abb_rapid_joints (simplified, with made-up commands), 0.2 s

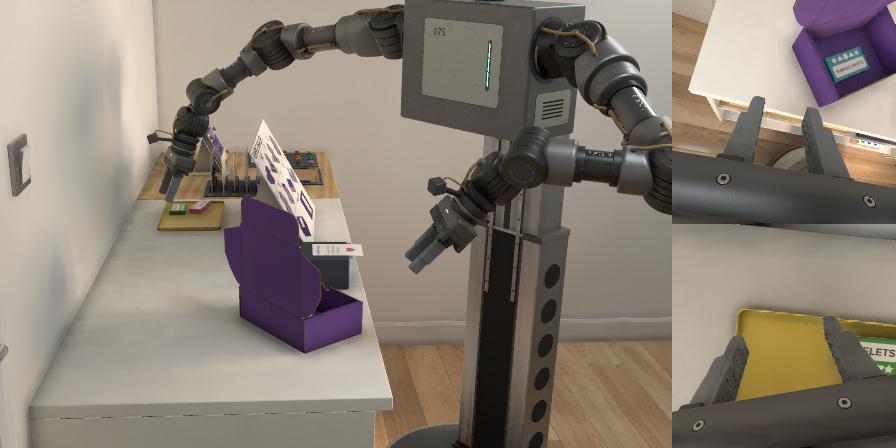R joints 56 79 -98 58 -29 11 97, 400 -792 88, 33 -14 -93, -30 -95 4, 67. L joints 46 58 -62 130 -50 -32 102, 464 211 204, 47 -47 -75, -58 -80 14, 34. Torso joints 862. Base. Camera 1521 1223 745, -62 -72 -31, -76 65 1
T_ROB_R: MoveAbsJ [55.9,79.1,-97.6,58.4,-29.2,10.8,97.1], v10, fine, tool0;
T_ROB_R: g_MoveTo 67.2;
T_ROB_L: MoveAbsJ [45.6,57.9,-61.9,129.6,-49.7,-32.2,101.6], v10, fine, tool0;
T_ROB_L: g_MoveTo 34.4;
Set_torso [861.7];
Set_base [0.0,0.0,0.0];

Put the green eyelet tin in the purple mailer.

T_ROB_R: MoveAbsJ [49.0,80.8,-96.8,53.7,-22.9,15.4,104.4], v300, fine, tool0;
